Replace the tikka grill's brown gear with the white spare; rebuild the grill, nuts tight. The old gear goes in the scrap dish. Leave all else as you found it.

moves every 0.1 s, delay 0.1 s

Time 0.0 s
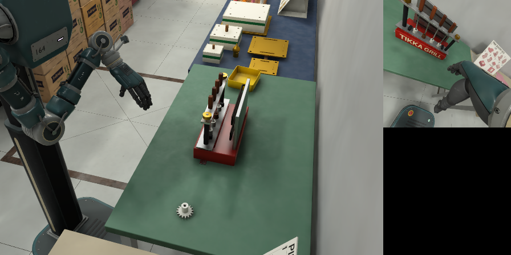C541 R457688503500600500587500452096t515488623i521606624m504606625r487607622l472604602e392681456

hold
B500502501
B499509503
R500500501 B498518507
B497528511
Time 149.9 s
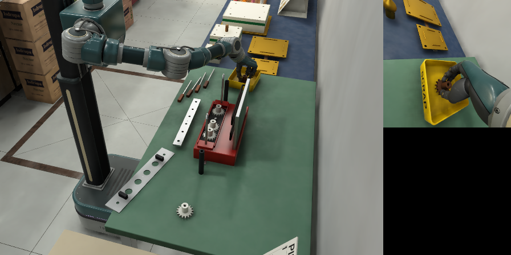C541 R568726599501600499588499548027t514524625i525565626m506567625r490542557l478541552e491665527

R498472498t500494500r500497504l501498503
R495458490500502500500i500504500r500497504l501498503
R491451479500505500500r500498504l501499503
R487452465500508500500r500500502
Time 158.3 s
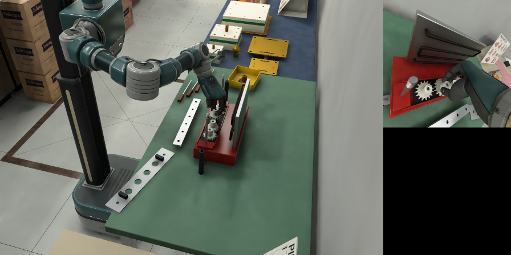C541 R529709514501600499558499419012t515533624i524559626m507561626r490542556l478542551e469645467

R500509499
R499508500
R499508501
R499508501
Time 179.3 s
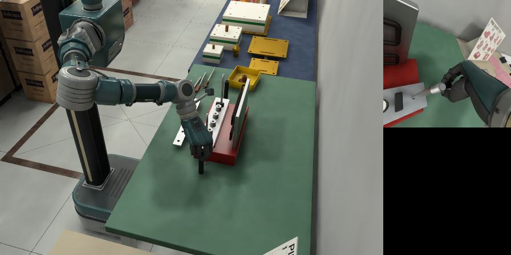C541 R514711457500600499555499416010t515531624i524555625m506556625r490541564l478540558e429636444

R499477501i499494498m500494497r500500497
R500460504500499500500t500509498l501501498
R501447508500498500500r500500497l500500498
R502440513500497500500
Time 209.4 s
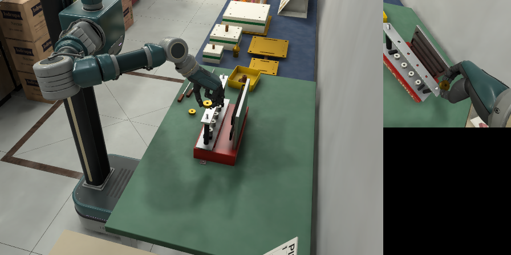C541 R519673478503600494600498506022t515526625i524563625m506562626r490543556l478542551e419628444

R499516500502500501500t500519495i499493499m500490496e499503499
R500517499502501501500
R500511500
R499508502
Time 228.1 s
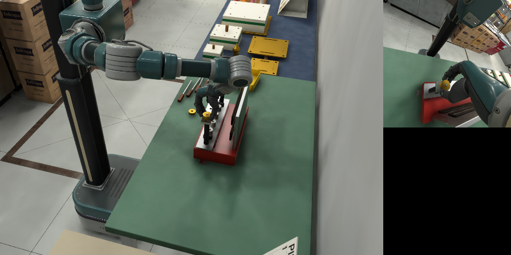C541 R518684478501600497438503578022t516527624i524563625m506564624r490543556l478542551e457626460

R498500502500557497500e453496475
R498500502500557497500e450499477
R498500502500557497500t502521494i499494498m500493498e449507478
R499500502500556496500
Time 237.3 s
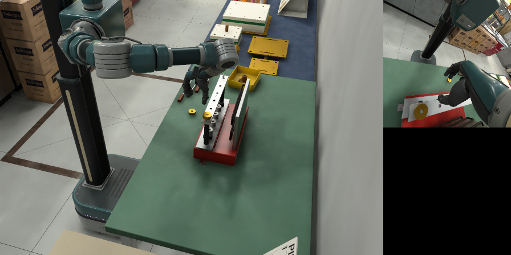C541 R509680497503600499424503565054t515512624i524581626m506582625r490540564l478540557e453622458

R491511528500453501500r500500502e528500523
R492512528500453501500l501500501e526499524
R493515527500453501500e524491528
R495517526500453501500e523491529
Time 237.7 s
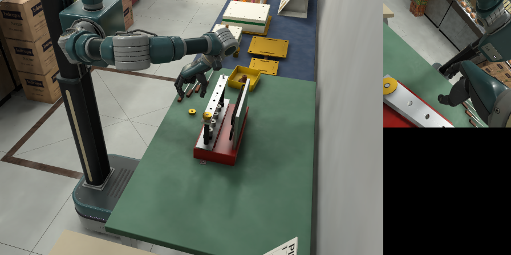C541 R506686509502600501400502494054t515512624i524581626m506582625r490540566l479539559e466621470

R496518526500452501500e520487531
R497519525500452501500e518490530
R498520523500453500500e516496525
R499522523500453500500e514502520
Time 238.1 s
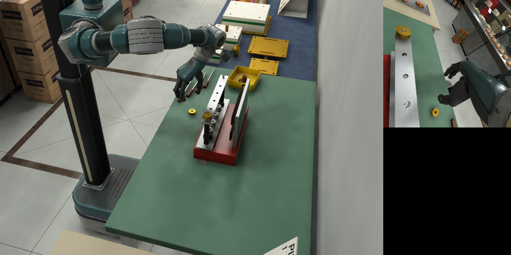C541 R505693518500600500422500438054t515512624i524581626m506582625r490540566l479539560e472617480

R500523522500453500500
R501523522500453500500
R501524521500453500500
R501525521499453500500
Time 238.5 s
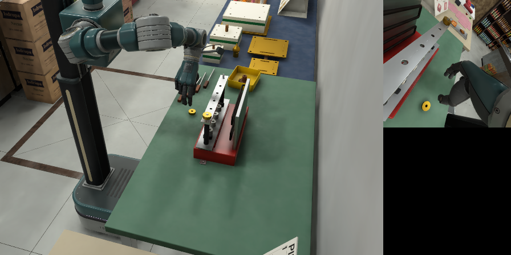C541 R505703527500600500479500402054t515512624i524581626m506582625r490540566l479539560e477619487

R502525520499452500500
R503525520500453500500
R502524519500454500500e503515495
R502523518500458500500e502523489
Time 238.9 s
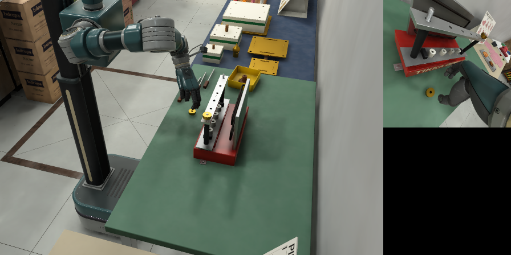C541 R506714535499600499546499411054t515512624i524581626m506582625r490540566l479539560e480622491

R501518514500467499500e500518488
R501512510501477499500
R500506505500488499500
R500502502500496500500
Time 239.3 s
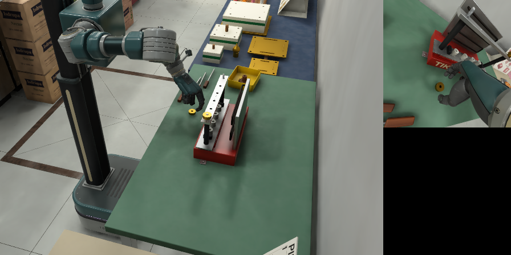C541 R507721540500600499580499440054t515512624i524581626m506582625r490540566l479539560e481628488

R500500501
hold
hold
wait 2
R501499500
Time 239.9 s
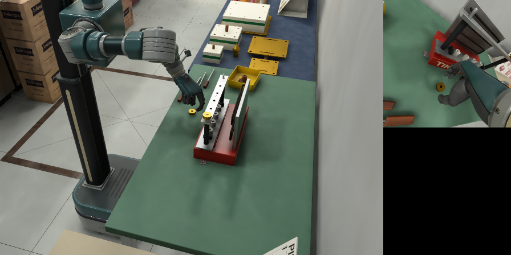C541 R507721540500600498580499441054t515512624i524581626m506582625r490540566l479539560e481628487

hold
hold
hold
R499510501t500505500i500495500m500495500
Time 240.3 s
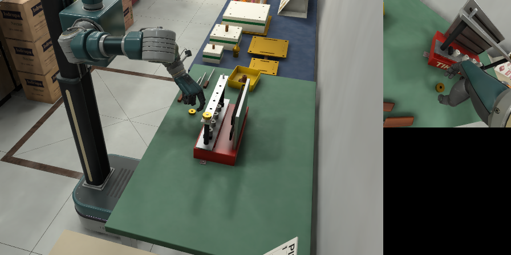C541 R508721540500600498580499440054t515512624i524581626m506582625r490540566l479539560e481628487

R499520501
R499522501t500505500i500494500m500495500
R500517501t500504500i500493500m500495500
R499510501t500504500i500493500m500495500
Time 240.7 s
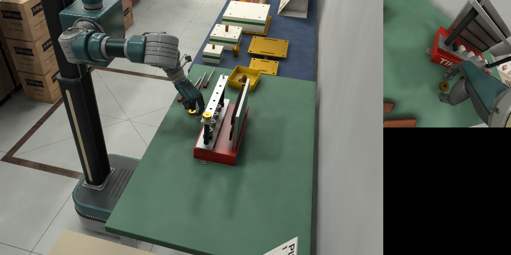C541 R508729540500600498580499440042t515518624i524574626m506575625r490540566l479539560e483634488

Rt500504500i500493500m500495500
Rt500504500i500493500m500495500
R499501501t500505500i500493499m500495500
Rt500505500i500493499m500495500
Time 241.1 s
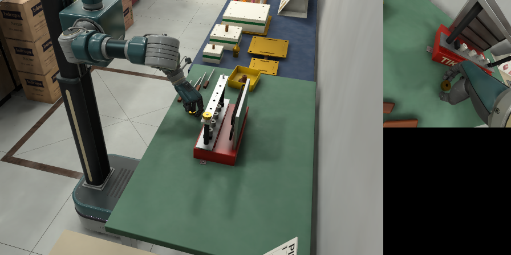C541 R508729540500600499580499440033t515521625i524566626m506570625r490540566l479539560e483635488

R499501501499501500500t500506500i500494500m500495500
Rt500506500i499495500m500495500
Rt500507500i499495500m500495500
Rt501505499i499498499m500499499
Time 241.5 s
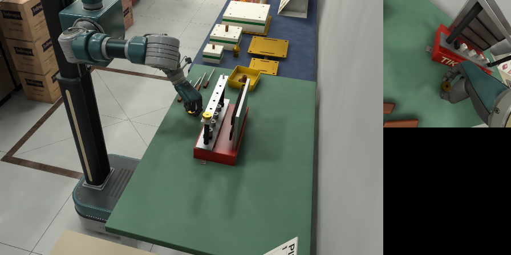C541 R508729540500600498580499440024t514523625i524560626m506564626r490540566l479539560e483635489

R499502500500499500500t501512497i499495498m500497498r500500498l500500499
R499500500t502519495i499493497m500494497r500500497l500500497
R500490500t502521494i499491497m500493497
R500476501499498500500m500492497r500500497l501500497
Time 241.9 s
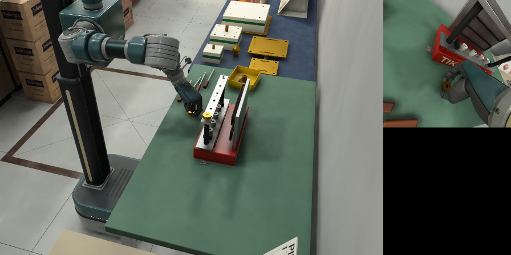C541 R508728540500600499580499440022t515525624i524559625m506564625r490540564l479540557e482634488

R503460504500490499500t501513497i499493498m500494498r500500497
R505450505500481500500t501513497i498493498m500493498l501501498
R510444505500472500500t501515496i498492497m500492497r500500497l500500498
R514443505500467500500t502517496i498491497m500491497l500500498
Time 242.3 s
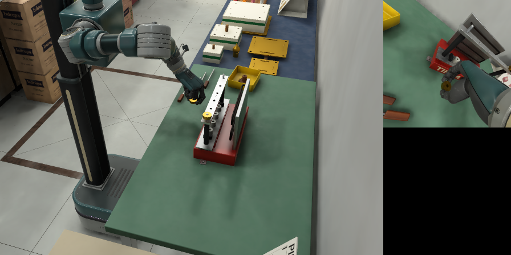C541 R509712541500600498590499457022t514526624i524559626m506565625r490540561l479540555e477623484

R521445504500465500500t502518495m499490496r500501497l500500498e461467473
R527448502500465500500l500501498
R532453499500466500500r500501498
R534457497500467500500
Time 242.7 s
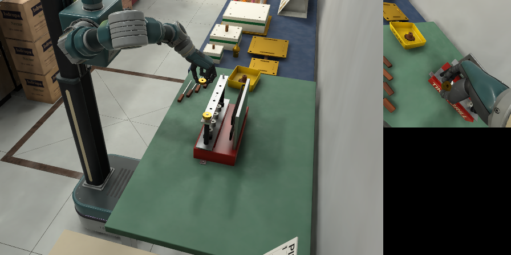C541 R521688541501600499599499511021t514526624i524559625m505564625r490541558l479541552e459608471

R535460497500469500500r499501499l500501499
R534462497500471499500
R526475498500477499500e506521492
R516491499500484499500r500501499e509524493
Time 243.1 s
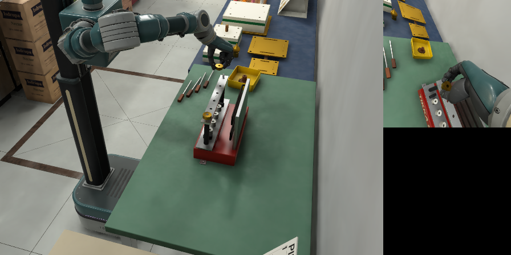C541 R534673540502600499587499549021t514526624i524559625m505564625r490542557l478542551e458611468

R507502500499492500500e507518495
Re503507498
hold
hold
